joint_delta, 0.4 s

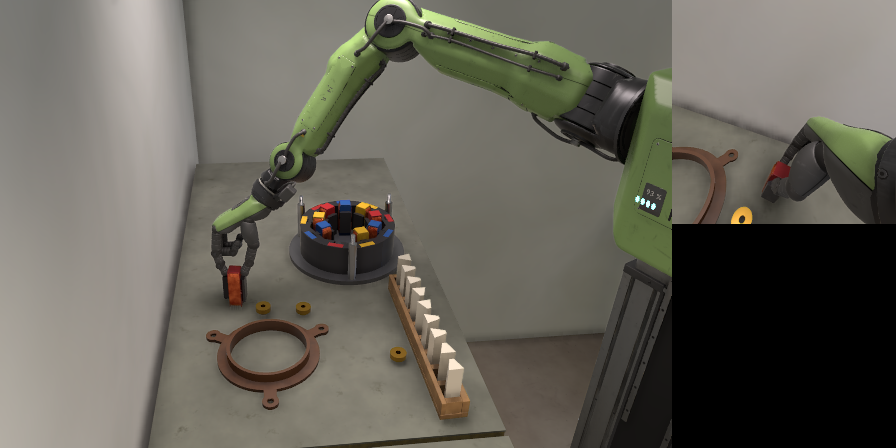R joints -57 120 85 -6 155, 527 -513 78, 13 20 -97, 84 -54 0, 10, tips 15 29 125, 15 65 126, 6 43 74, -10 40 66. Torso joints 723. Base. Camera 876 380 725, -46 -73 -50, -85 53 2

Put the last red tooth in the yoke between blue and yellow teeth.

R500500500500500490t503529488i505470487m500500498r500500497 B500500500
